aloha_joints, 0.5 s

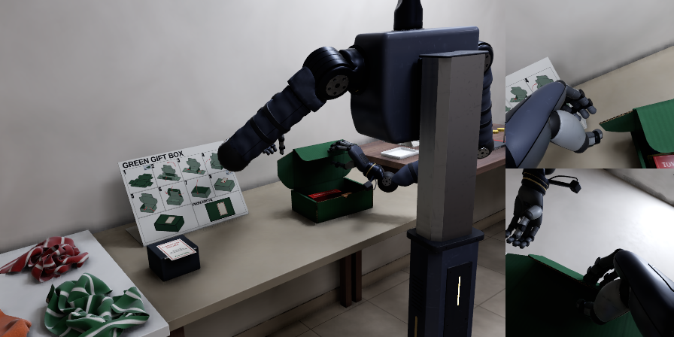R joints 13 29 -64 85 -130 -56 153, 488 -31 198, 86 50 -15, 11 10 99, 33, tips 16 23 124, 22 69 126, 6 73 126, -12 73 121, -28 68 110. L joints 31 43 -41 122 24 -85 74, 514 181 251, 8 -24 -97, -95 -31 0, 26, tips 15 -26 125, 21 -67 125, 5 -68 126, -12 -68 122, -27 -70 109. Torso joints 829. Base. Camera -951 813 658, 90 -33 -28, -36 -93 -7
[0.532, 0.754, -0.712, 2.132, 0.426, -1.475, 1.287, 0.27, 0.015, -0.026, 0.125, 0.021, -0.067, 0.125, 0.005, -0.068, 0.126, -0.012, -0.068, 0.122, -0.027, -0.070, 0.109, 0.229, 0.508, -1.113, 1.490, -2.260, -0.975, 2.668, 0.34, 0.016, 0.023, 0.124, 0.022, 0.069, 0.126, 0.006, 0.073, 0.126, -0.012, 0.073, 0.121, -0.028, 0.068, 0.110, 0.829, 0.000, 0.000, 0.000]

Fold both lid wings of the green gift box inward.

[0.533, 0.753, -0.713, 2.134, 0.426, -1.477, 1.288, 0.27, 0.015, -0.026, 0.125, 0.021, -0.067, 0.126, 0.005, -0.068, 0.126, -0.012, -0.068, 0.122, -0.027, -0.069, 0.109, 0.215, 0.528, -1.100, 1.542, -2.219, -0.926, 2.640, 0.32, 0.015, 0.024, 0.124, 0.022, 0.070, 0.125, 0.002, 0.070, 0.123, -0.012, 0.072, 0.120, -0.027, 0.072, 0.109, 0.829, 0.000, 0.000, 0.001]
